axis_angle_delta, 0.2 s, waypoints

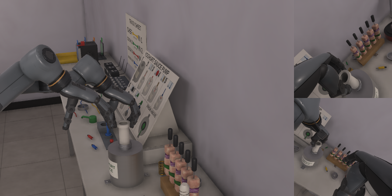R 475 -207 1131, 0 0 -100, 100 0 0, 96, tips 17 -13 122, 29 106 123, 6 107 125, -18 107 121. L 607 -35 1036, 1 1 -100, -99 15 -1, 38, tips 18 -16 124, 26 -71 125, 6 -70 125, -14 -63 121. Camera 417 -1247 1600, 20 91 -36, 97 -23 -3

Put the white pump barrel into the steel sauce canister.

right position: 0.0 0.0 0.0
left position: 0.0 0.0 -3.2; gripper: 2.3; thumb: 0.2 -1.8 -0.3; index: -0.1 1.2 -0.3; middle: 0.0 0.7 -0.2; ring: 0.0 0.0 0.0
